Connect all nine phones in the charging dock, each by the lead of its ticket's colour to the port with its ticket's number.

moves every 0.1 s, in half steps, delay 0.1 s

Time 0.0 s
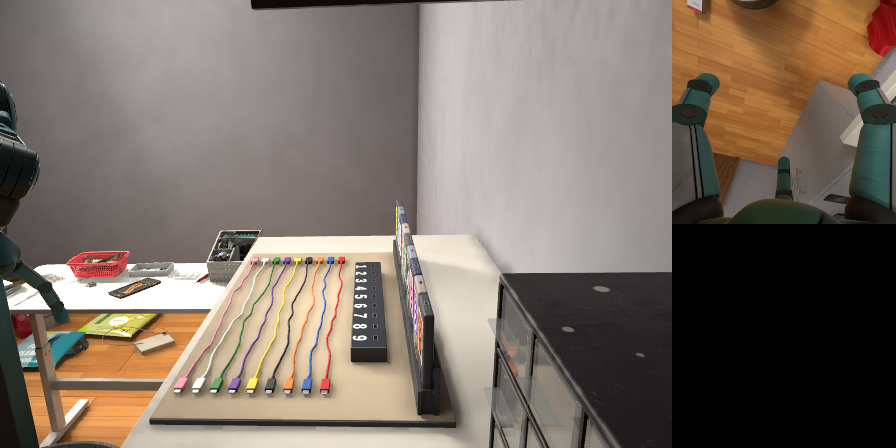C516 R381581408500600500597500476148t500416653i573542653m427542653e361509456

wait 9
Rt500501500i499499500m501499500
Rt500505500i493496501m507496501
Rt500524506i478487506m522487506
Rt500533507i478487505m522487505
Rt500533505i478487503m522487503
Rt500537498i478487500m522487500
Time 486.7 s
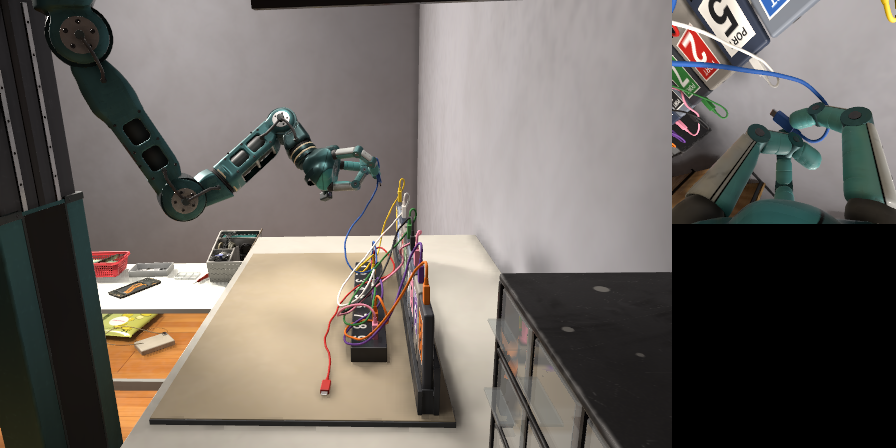C516 R521550513595519474528412537024t500529607i514508636m486508637e418557511

R532514542550490516500
R533526538549492516500
R536538533546494515500
R536550523529496510500
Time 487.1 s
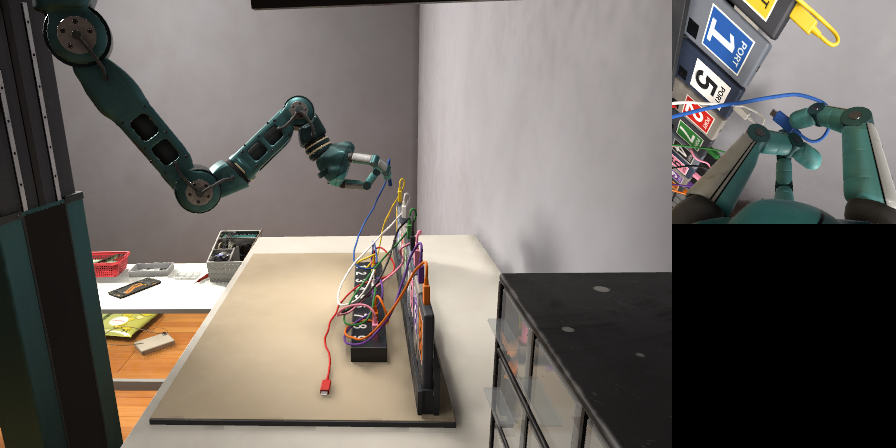C516 R528555522593535489536407507024t500529607i514508636m486508637e427553511

R531554512
R517542504502498502500
R506522501
R500508498
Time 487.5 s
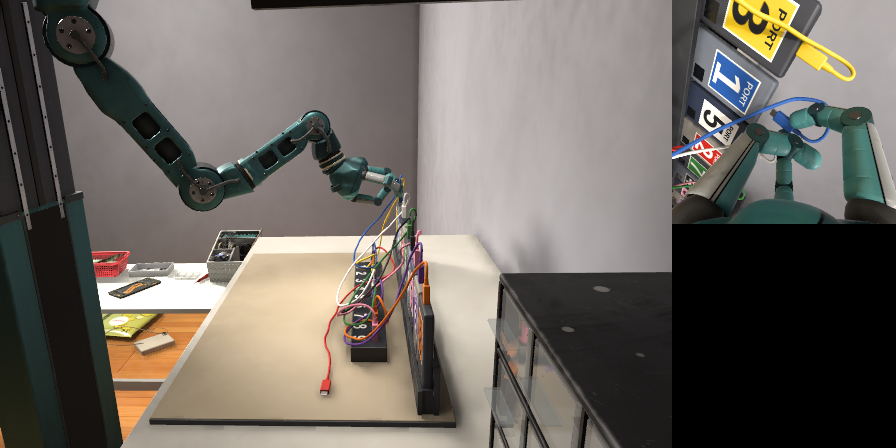C516 R533564525592539494539408499024t500529607i514508636m486508637e429552510

hold
hold
hold
hold
hold
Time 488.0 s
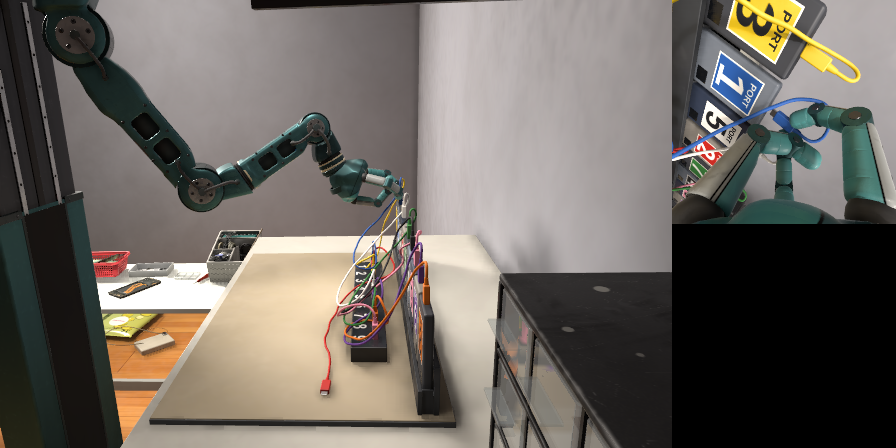C516 R533565525592539494539408499024t500529607i514508636m486508637e429552510

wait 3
R502502502
hold
R502504502
R500504500
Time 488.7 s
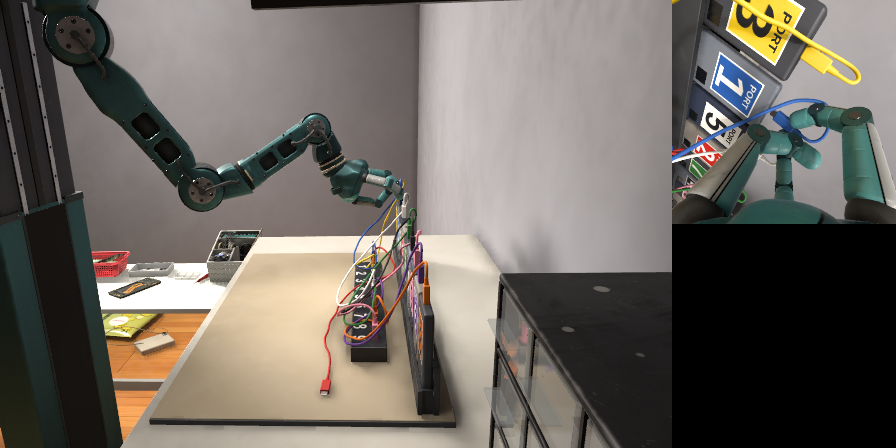C516 R534565525592539494539408499024t500529607i514508636m486508637e429552510

R500504500
R500504498
R500504500
hold
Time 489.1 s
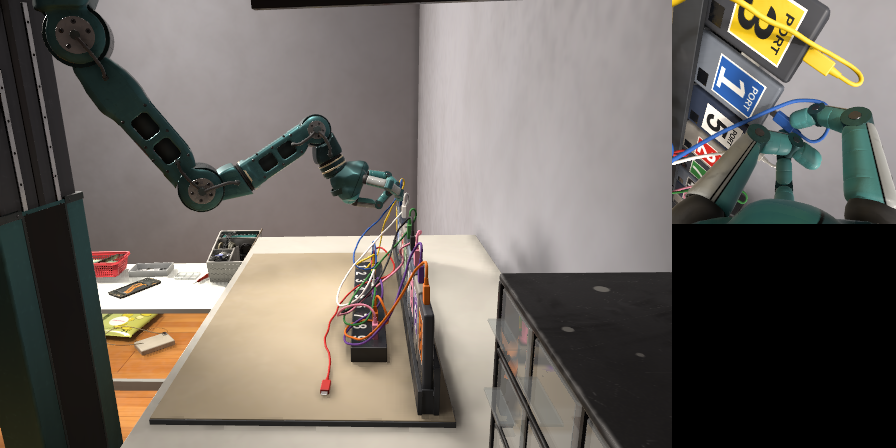C516 R534566525592539494539408499024t500529607i514508636m486508637e429552510

R500502500
hold
R500504500
hold
R500506500
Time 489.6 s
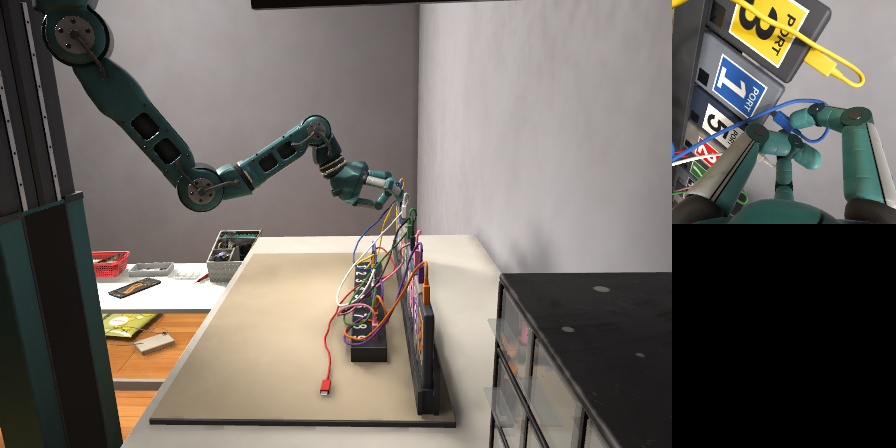C516 R534566525592539494539408499024t500529607i514508636m486508637e429552510

R500506500
hold
hold
R500508500
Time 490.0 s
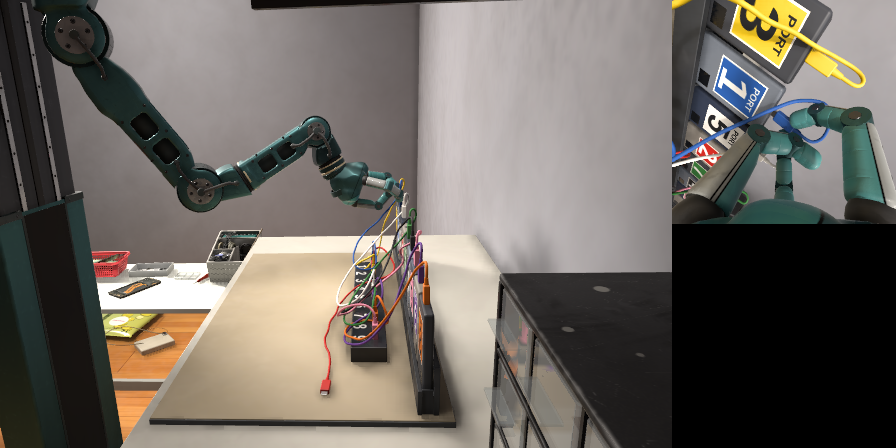C516 R534566525592538494538408499024t500529607i514508636m486508637e429552510

R500510500
R500512500
R500514500
R500514500
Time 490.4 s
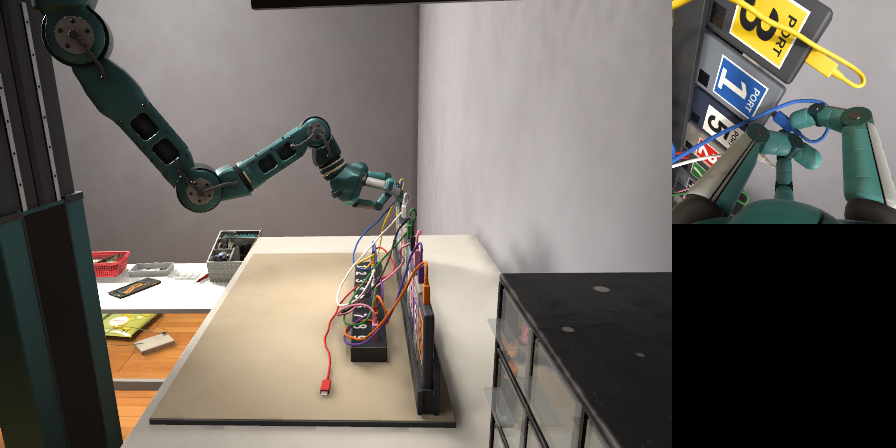C516 R534567525592538494538408499024t500529607i514508636m486508637e429552510

R500516500
R500518500
R500518500
R500514500
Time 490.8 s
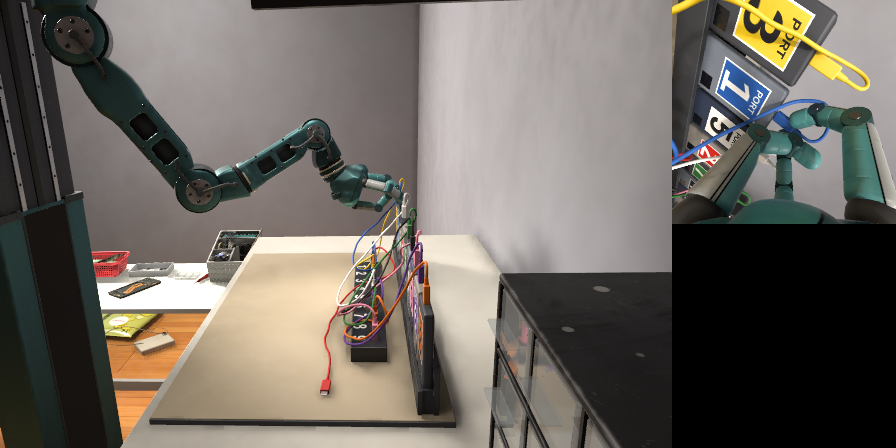C516 R534568525592538494538408499024t500529607i514508636m486508637e428552510

hold
hold
hold
hold
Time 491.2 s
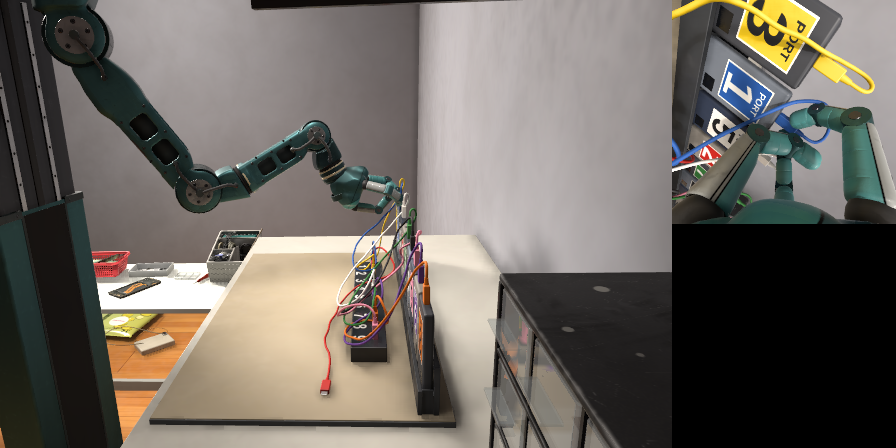C516 R534569525592538494538408499024t500529607i514508636m486508637e428553510

hold
hold
hold
hold
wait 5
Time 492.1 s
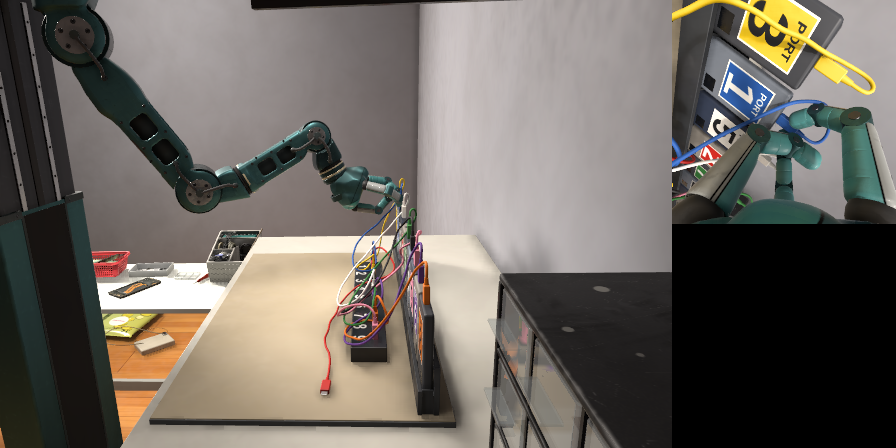C516 R534569525592538494538408499024t500529607i513508636m486508637e428553510

hold
R500502500i487493490m513493490
R500500500i490494493m510494493
hold
Rt500499501
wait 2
Ri501501501m499501501
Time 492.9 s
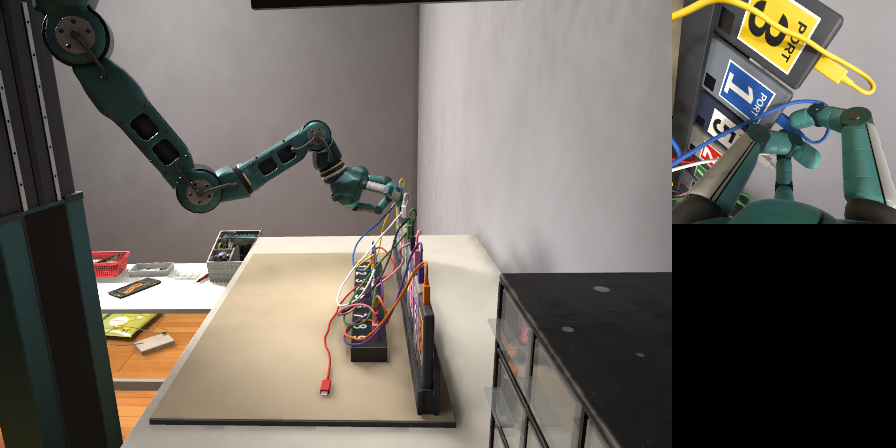C516 R534569525592539494539408499023t500528608i513508637m486508637e428553510

Ri499499500m501499500
hold
Ri499500500m501500500
hold
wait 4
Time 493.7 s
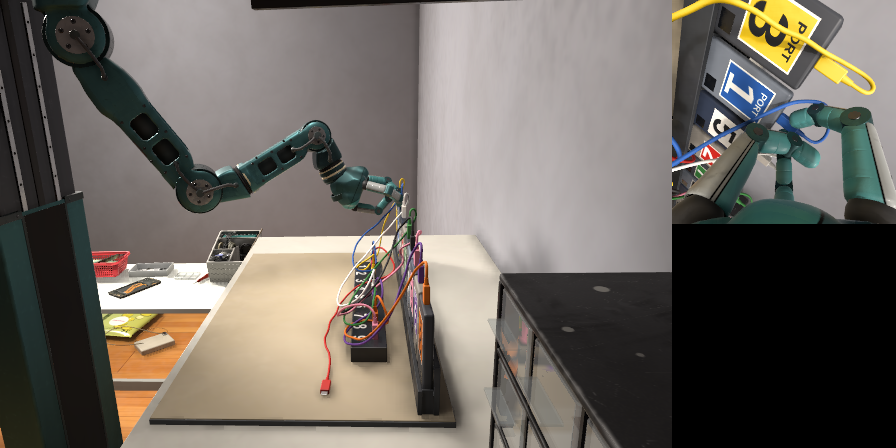C516 R534569525592539494539408499023t500528608i514508637m486508638e428553510

R476496501i498499501m502499501
R447492503
R415494504t500500499
R392496503i498499501m502499501
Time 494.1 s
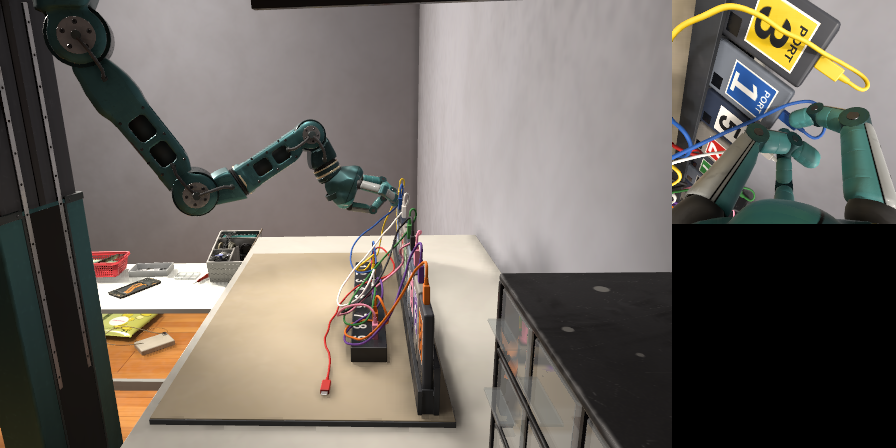C516 R529568525592539494539408499022t500528608i513507638m487508639e425555509

R381496497494498499500t500500499i498499501m502499501
R387490490487494499500t500500499m502499501
R417488475477488497500t500500498i498499500m502499500
R448488460469484499500i498499500m502499500
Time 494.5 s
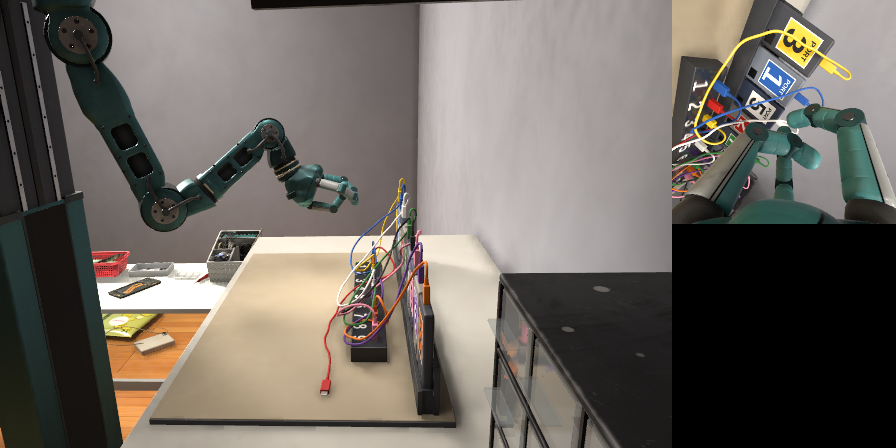C516 R506567525592538494539408503019t500529606i511506639m489506640e408562506

R479490451463482500500t500500498i498499500m502499500
R497494447462484502500t500499499i498499500m502499500
R507496445462484504500t500499500i498499500m502499500
R510500443463484508500t500499499i498499500m502499500
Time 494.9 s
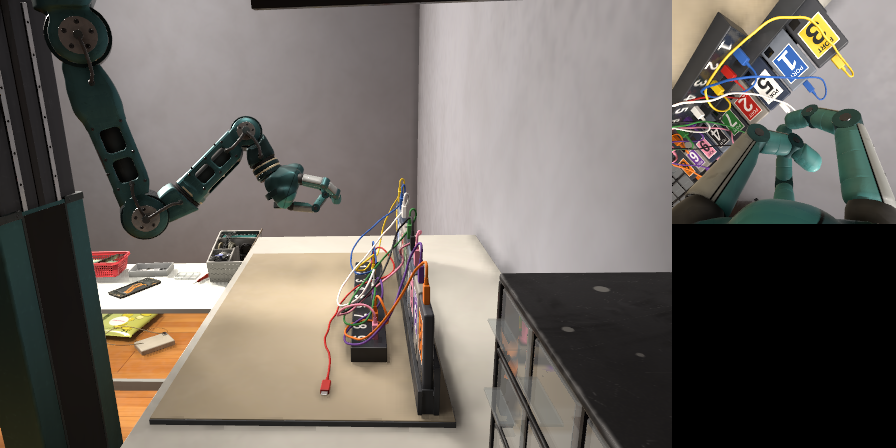C516 R500565516593537497537412530016t500528604i509505639m491505640e401563503

R513502438463484510500i498499500m502499500
R517504435464486512500t500500498i498499500m502499500
R517506435464486514500t500500498i498499500m502499500
R516508433465488516500t500501499i498499500m502499500
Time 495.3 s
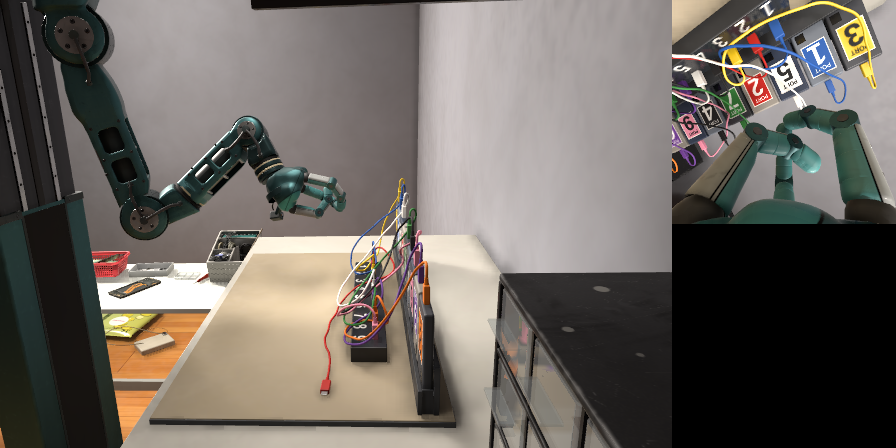C516 R502565504590543497538425555013t500527603i507504640m492504640e403563501

R514512432465488518500i499499501m502499501
R511512430465488520500t500501502m501499501
R509512428468488521500t500500501i499500501
R506514425468490523500t500499500i500500501m500500501
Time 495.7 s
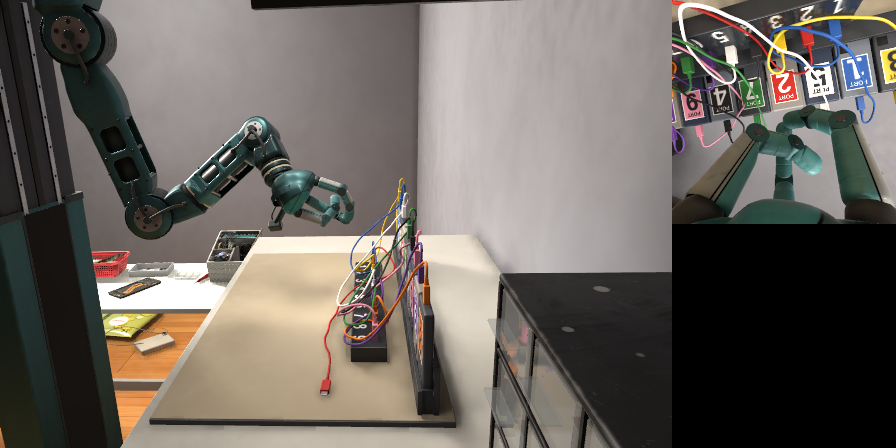C516 R504567490584553494540446575013t500528602i507504641m493504642e407562499

R506516423469490525500t500499500i500500501m500500501
R503516421469490527500i500500501m500500501
R500516422471492529500t500500499i500500501m500500501
R498516423474492530500i500500501m500500501
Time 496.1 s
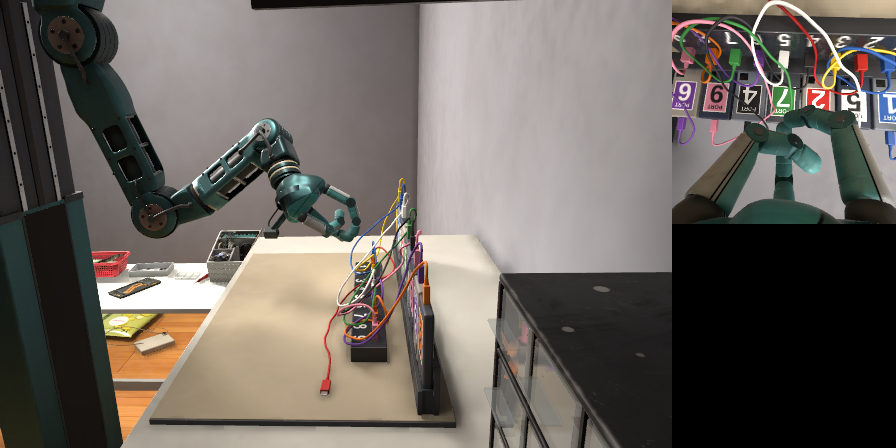C516 R505571474574566487540471587014t500528603i508504643m492505643e412561496

R495516421474492530500i501500501m499500501
R493514420474494532500i501500502m499500502
R489514421477494534500t500500501
R487514419479494533500t500501501
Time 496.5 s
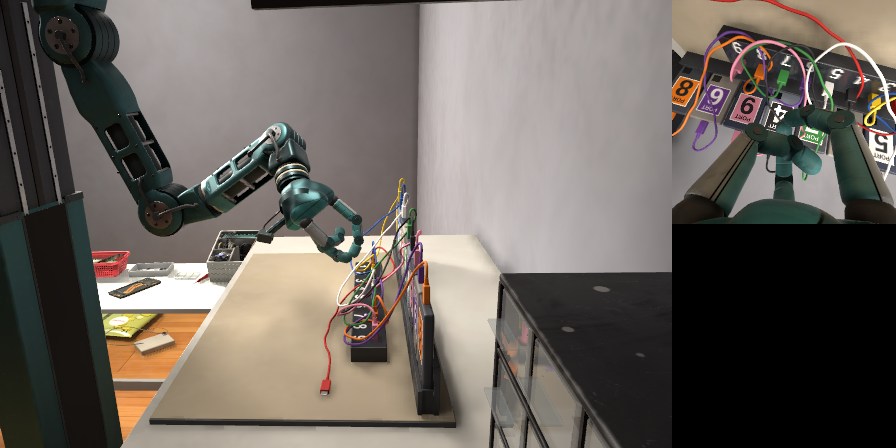C516 R503575457559578478539496592015t500528602i508505644m491505645e418559493

R487516419479494533500i501501502m499501502
R483516422479496535500t500500499
R484514424481496537500t500499500i502501502m498501502
R482514424483496536500i502501502m498501502
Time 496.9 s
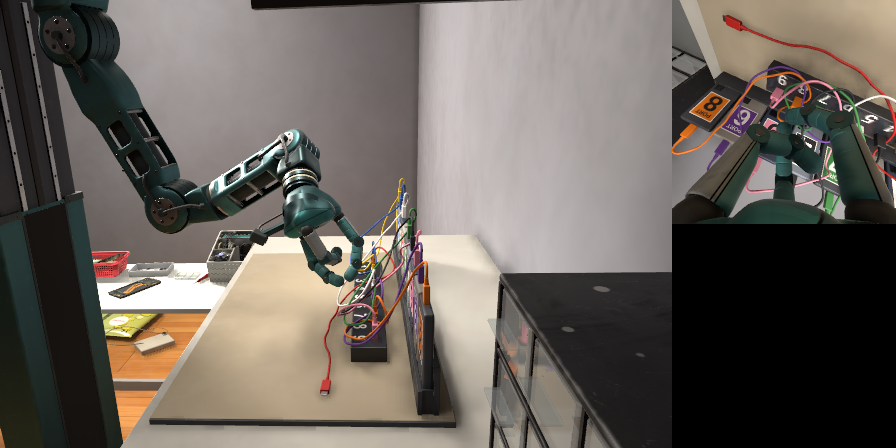C516 R500578441540586469533519593017t500529602i510506647m490506647e423556488

R480516425484496538500t500499500
R480520425484496538500t500500499m498501502
R482528428486496538500i502501502
R488538433490496537500m498501502
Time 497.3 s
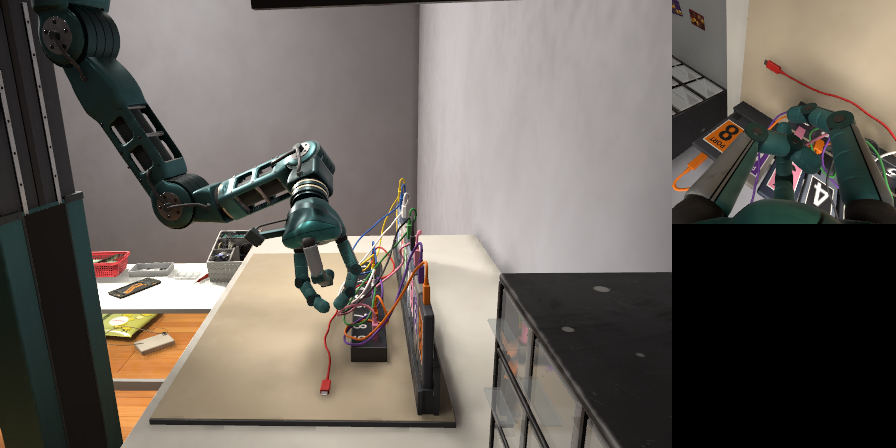C516 R495581427519590461524534591019t500527602i511507649m488507649e428552483

R499556447492496530500t500501501
R508566463495496524500i502501502m498501502
R508550482497498513500t500501502m498501501
hold
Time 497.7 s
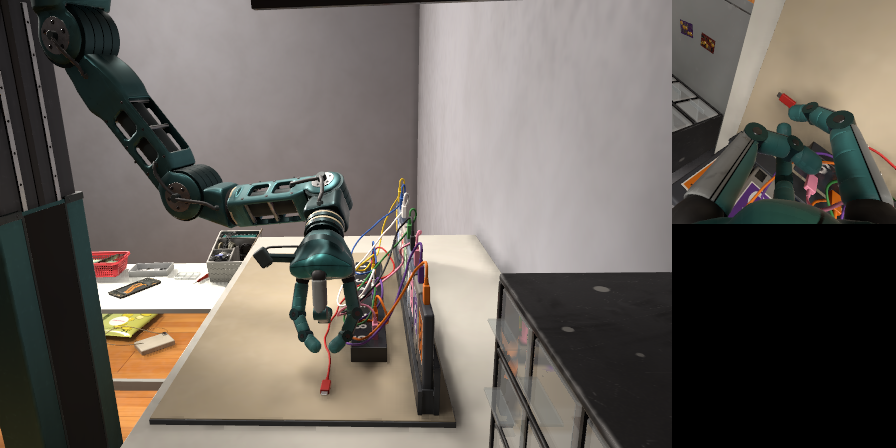C516 R493592413497589456510545589023t500528602i513508651m486508651e435547478

Rt500499500i501501501
Rt500499500
hold
Rt500500499
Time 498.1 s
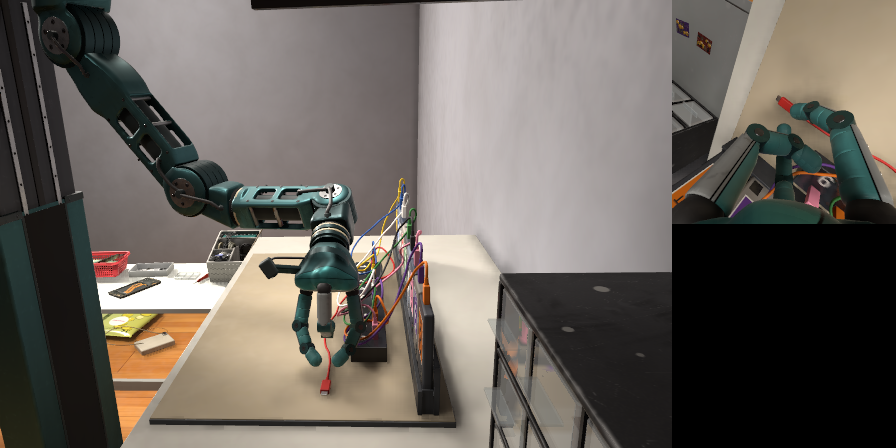C516 R493595413495589455509545589025t500528603i515509652m485509652e436546477

R500504498t500478521i506503487m494503487
R498508492t500450533
R497512488500498500500t500454529i505503488m495503488
R499512486i502501494m498501494
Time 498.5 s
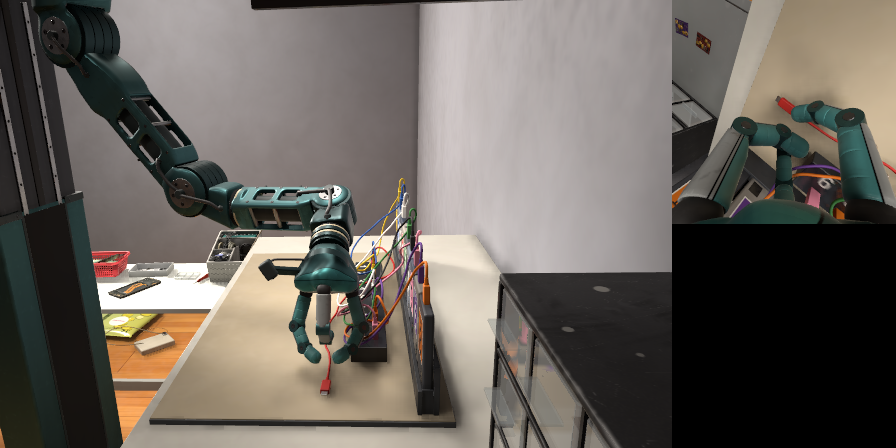C516 R493595412495589455509545589015t500508623i517510643m483510642e436546477

R499514488
R499512488
R498516490
R499524494
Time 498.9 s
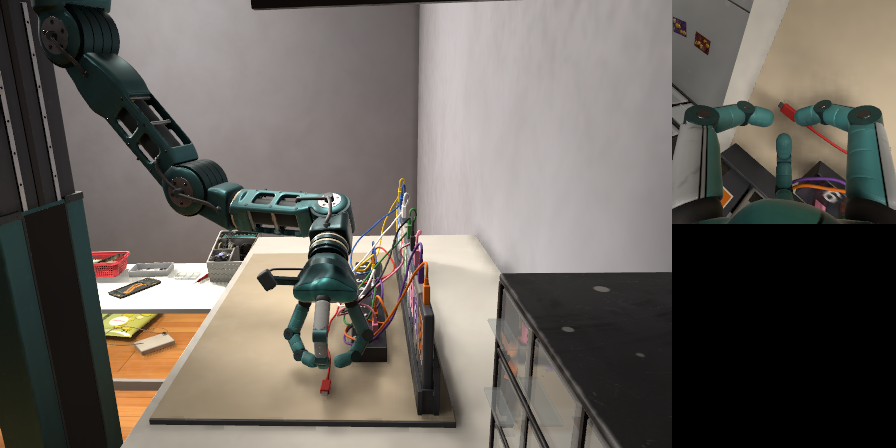C516 R493598409496589455509545589027t500479636i519511637m481511636e437545476

R500526498
R500524500
R500518500
R500514500
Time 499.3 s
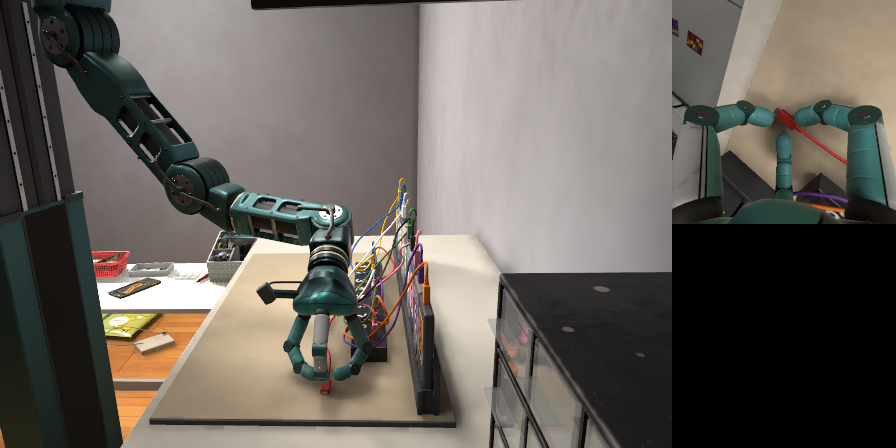C516 R493603409496589455509545589027t500478636i519511637m481511636e438544475

R500510500
hold
hold
Rt500504500i498499500m502499500
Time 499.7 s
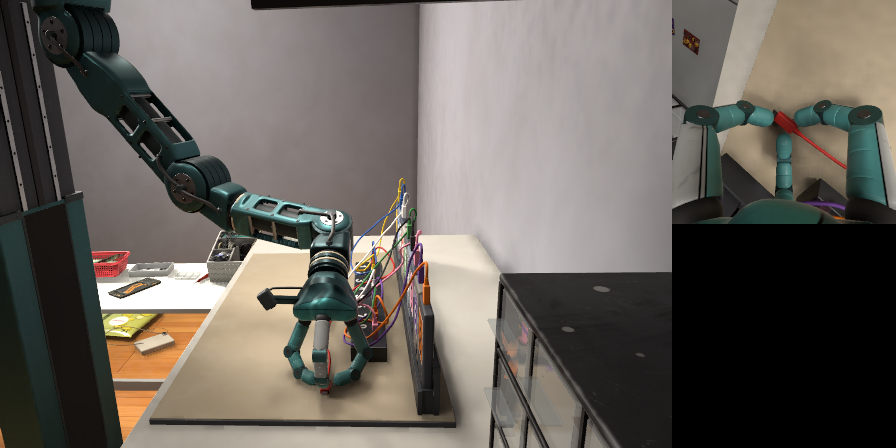C516 R493604408496589455509546589027t500478636i519511636m481511636e438543474

Rt500506500i493496500m507496500
Ri491495500m509495500
Rt500504500i496498500m504498500
Rt500503500i500500501m499500500
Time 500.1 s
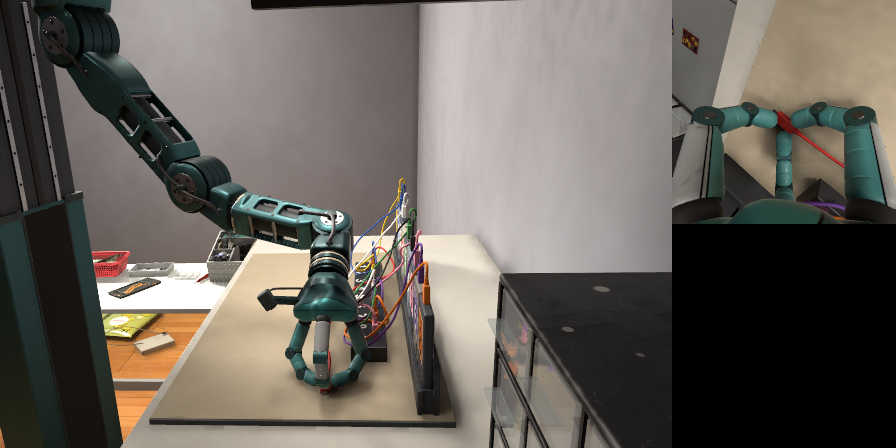C516 R493605409496589455509545589016t500483636i514508636m486508636e438543474

R500504500t500503500i500500499
Ri499500500m501500500
Rt500503497i493496496m508496496
Rt500510492i484491488m516491488
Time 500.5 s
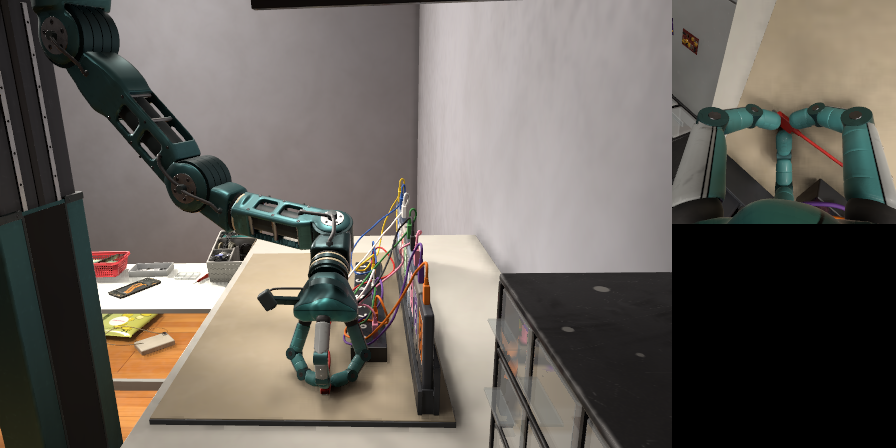C516 R493605409496589455509545589014t500487636i514508636m486508636e438543474

Rt500516487i476486478m524486478
Rt500514489i474485475m526485475
Rt500508495i473484474m527484474
Rt500502502i474485476m526485476
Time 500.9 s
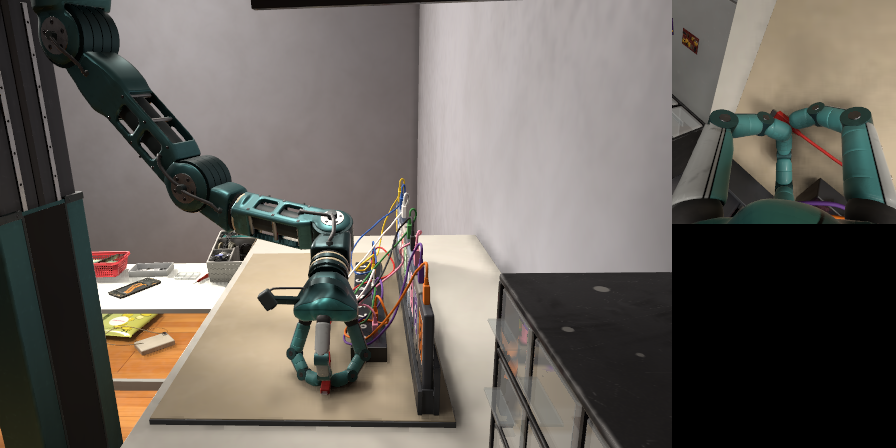C516 R493605409496589455509545589005t500501625i514508637m486508637e438543474

Rt500486513i496498499m505497499
Ri495497499
Rm506496499
Ri494496498m507496498
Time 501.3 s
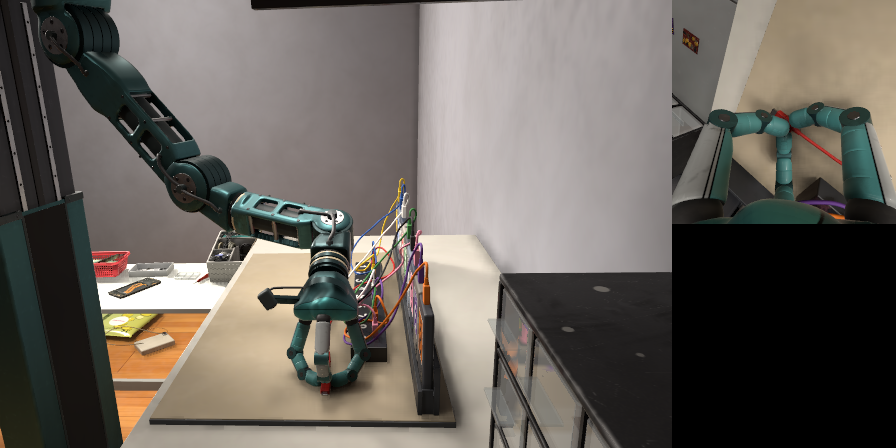C516 R493604409496589455509545589008t500493634i513508638m486508638e438543474

Ri493496497m507496497
Rt500514495m508496496
Rt500520489
Rt500520488
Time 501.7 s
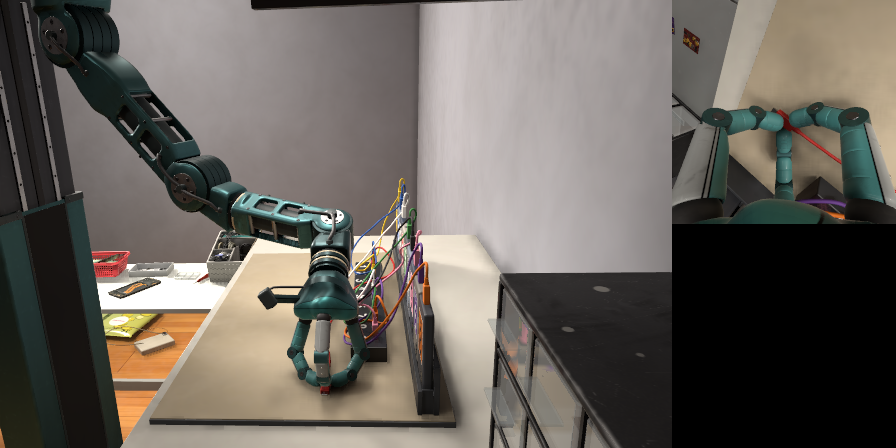C516 R493604409496589455509546589009t500492635i513508639m487508639e438543475

Rt500519485
Rt500517485
Rt500516484
Rt500511488
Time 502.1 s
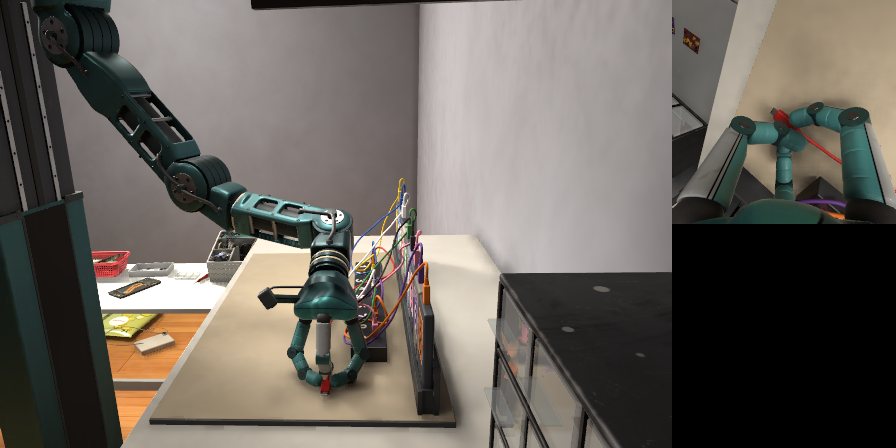C516 R493604409496589455509546589014t500516621i513508639m487508639e438543475

hold
hold
hold
R500504498t500476522i496497497m504498497
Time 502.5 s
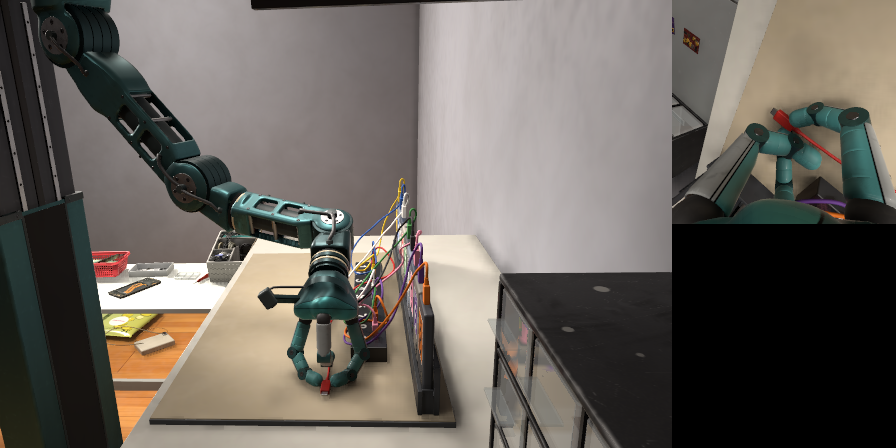C516 R493604409496589455509546589023t500530606i513508639m487508639e438543475

R500500498t500454530i500500497m499500497
R500498498t500458524i504502496m495503496
R500496498i505503496m495503496
R500492500t500487503i505503498m495503498
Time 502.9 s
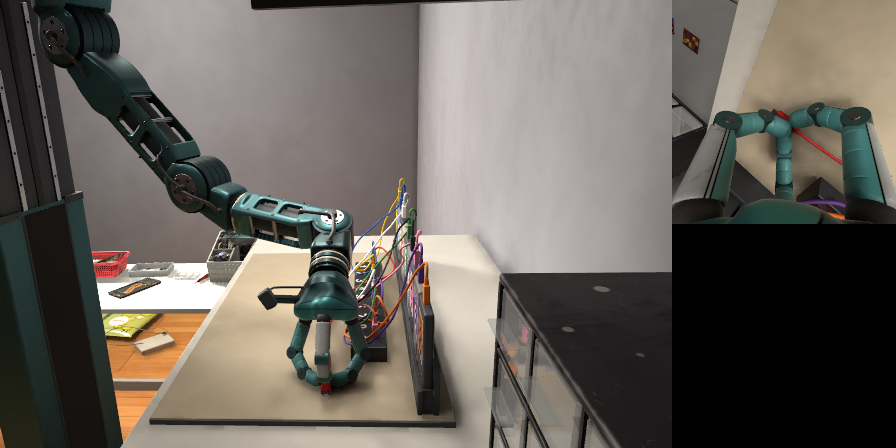C516 R493604408496589455509545589011t500492634i514508636m486508637e438543475

R498490500i502501501m498501501
R500490500t500496501
R500494500
Ri500500501
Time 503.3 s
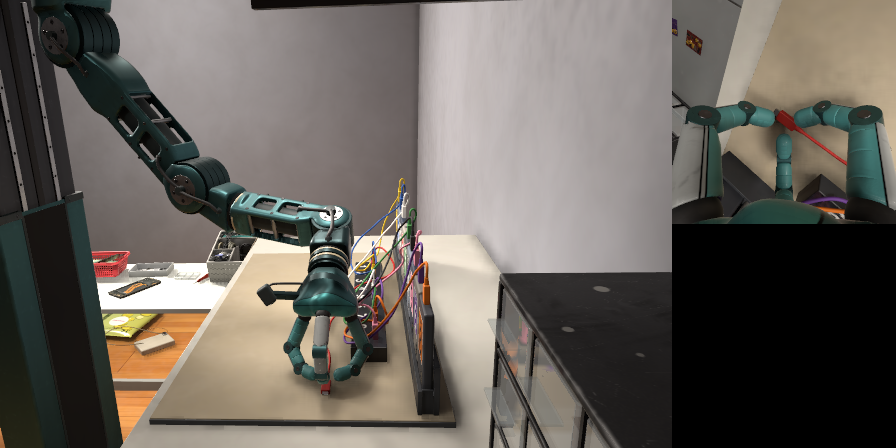C516 R493603408496589455509545589025t500479637i518511636m481511636e438544475

R500498500
hold
R500500500
R500506500
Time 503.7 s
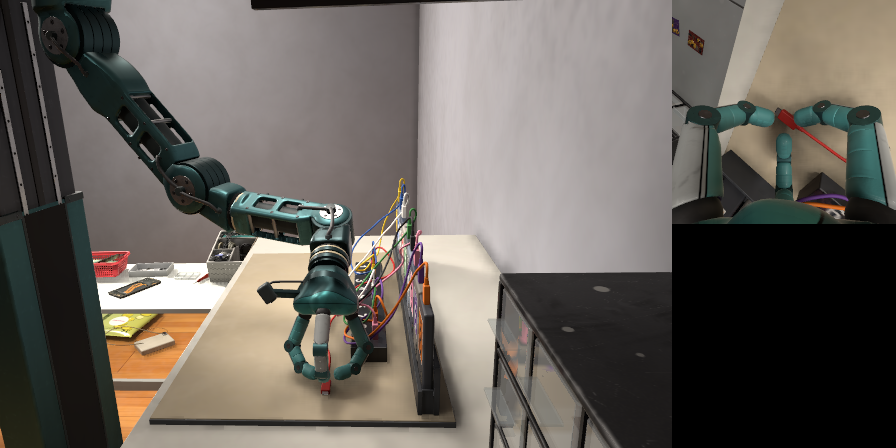C516 R493602408496589455509545589025t500479636i518511637m482511636e438544475

R500512500
R500516500
R500514500
R500508500
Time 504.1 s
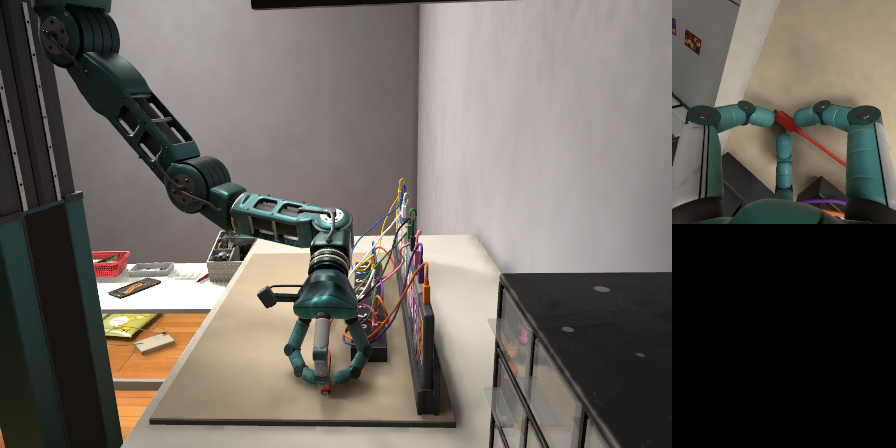C516 R493604408496589455509545589025t500479636i518511637m482511636e438543475

hold
hold
Rt500503500i498499501m502499501
Rt500505500i493496500m507496500
Ri492495500m509495500
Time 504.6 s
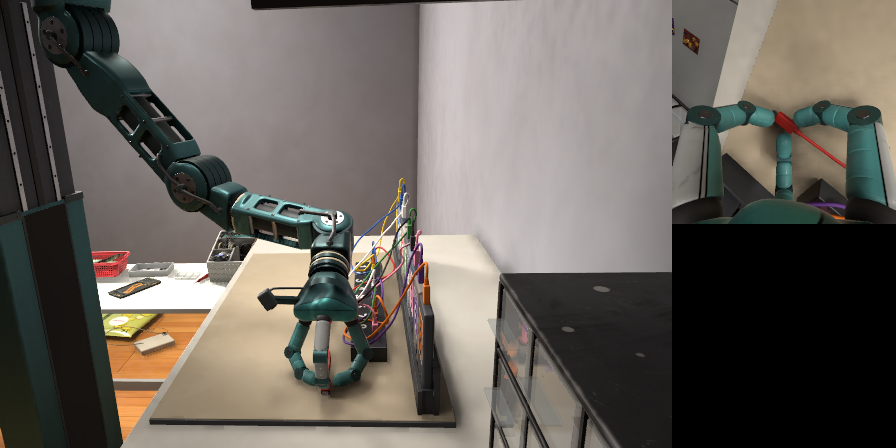C516 R493604408496589455509546589024t500480636i518510636m482510636e439543474

Rt500504500i496498500m504498500
Rt500504500i501500500m499500500
Rt500504500i500500499
Rt500500499i497498498m504498498
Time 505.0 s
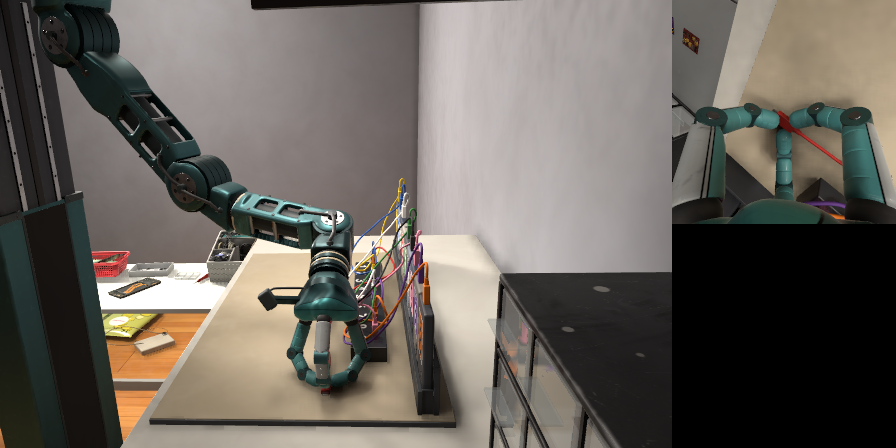C516 R493605408496589455509545589014t500486636i514508637m486508637e439543474

Rt500506495i488493492m512493492
Rt500512489i480488483m521488483
Rt500517486i474485474m526485474
Rt500512491i473485474m527485474
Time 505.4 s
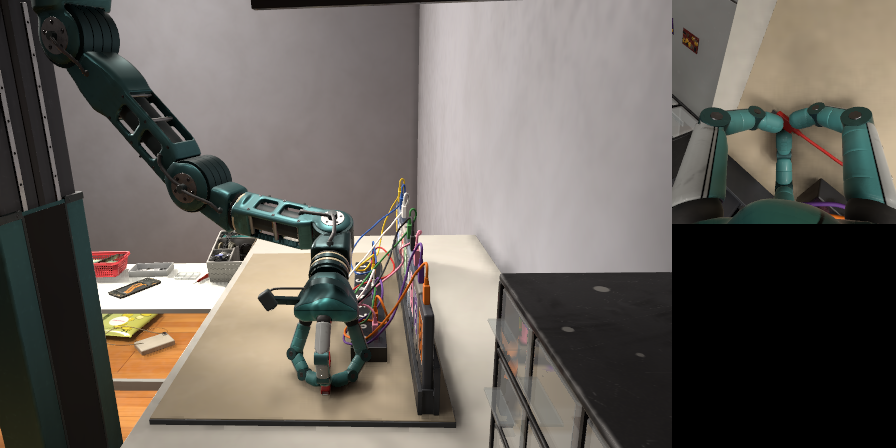C516 R493605408496589455509545589009t500492631i514508637m486508637e439543474

Rt500505499m527484474
Rt500499505i474485477m526485477
Rt500485513i496497499m504497499
Ri495497499m505497499
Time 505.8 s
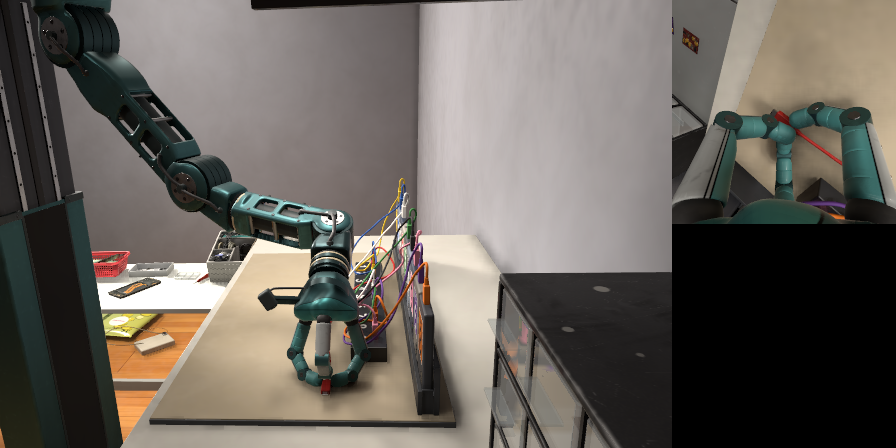C516 R493604408496589455509545589006t500503625i514508637m486508637e439543474

Ri494497498m506497498
Ri493496498m507496498
Rt500499501i493496497m507496497
Ri492495496m508496496
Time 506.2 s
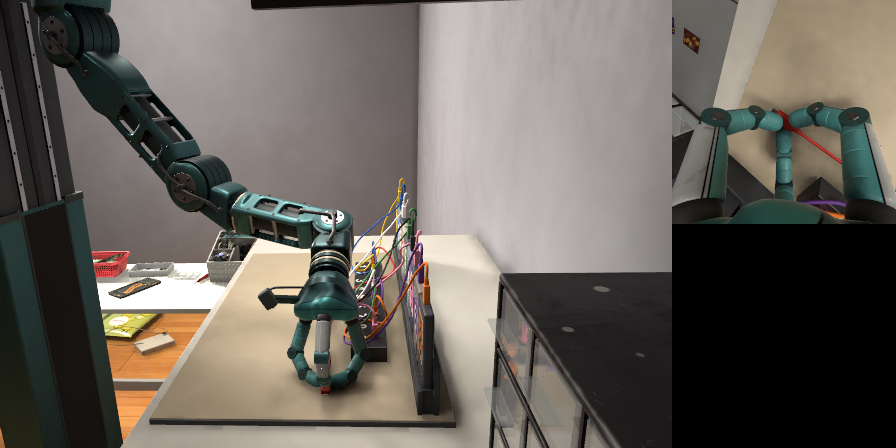C516 R493604409496589455509546589011t500489636i513508639m487508639e439543474

Rt500499502m508495495
Rt500511506
Rt500516499
Rt500522487
Rt500524483
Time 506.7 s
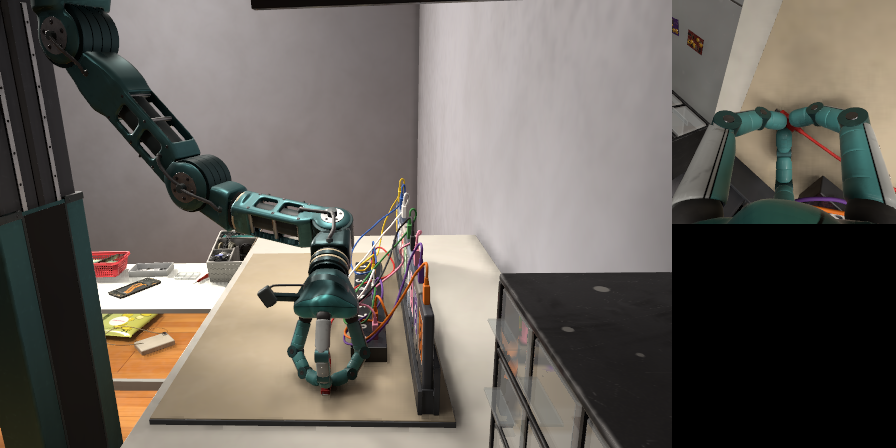C516 R493603408496589454509546588006t500497640i513508640m487508639e439543474

Rt500522480
Rt500518478
Rt500514479i491495495
Rt500508488
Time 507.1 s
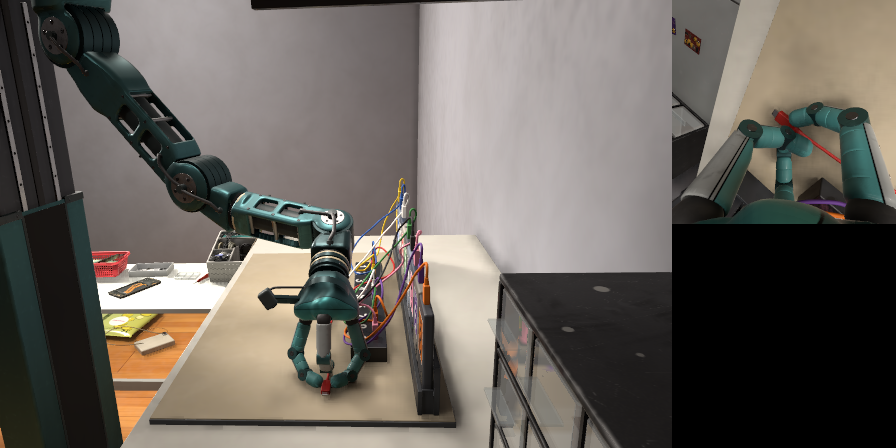C516 R493604408496589455509546589020t500525613i513508639m487508639e439543474

Rt500503496
hold
hold
R498504502
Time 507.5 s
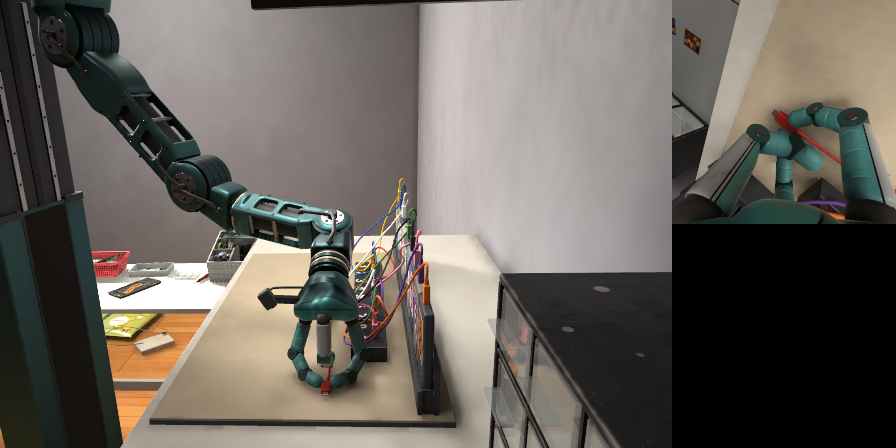C516 R493604408496589455509546589023t500530606i513507639m487508639e439543474

R497502503
R486502503
R474502502
R464502502
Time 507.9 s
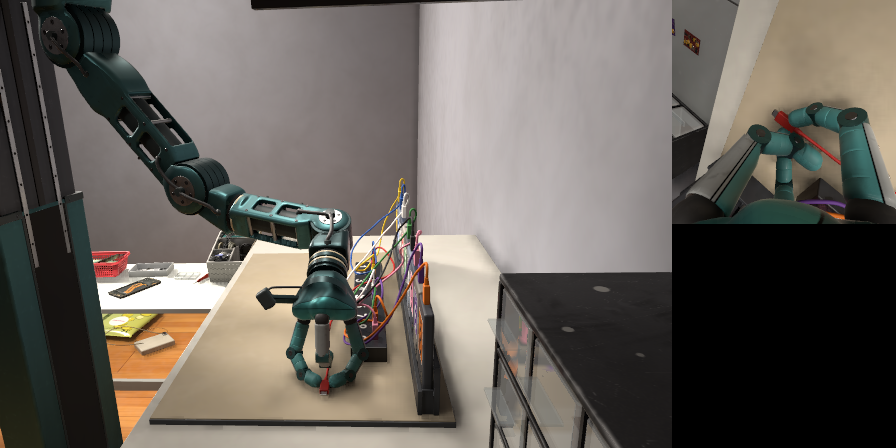C516 R492604408496589455509545589023t500530606i513507639m487508639e437544475

R462502502
R464502502
R467502501
R480502500
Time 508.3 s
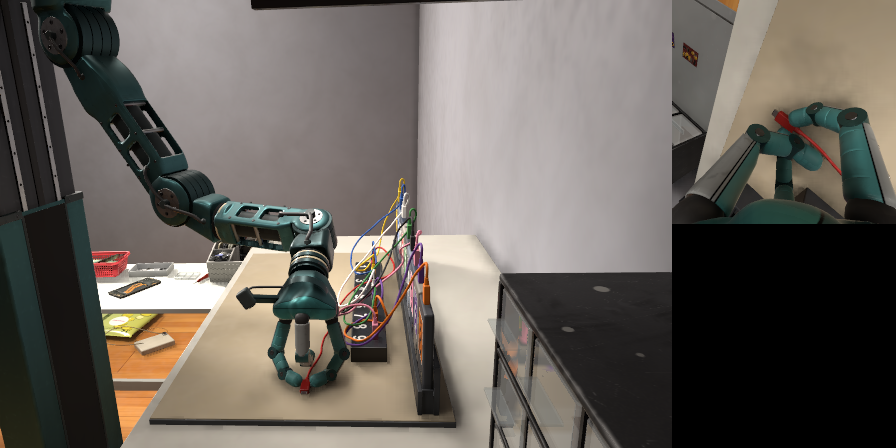C516 R485604409496589455509545589024t500530606i513508640m487508640e430550477

hold
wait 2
R498500498i496497498m504497498
R498498498i499500500m501500500
R498496498t500499501i501500500m499500500
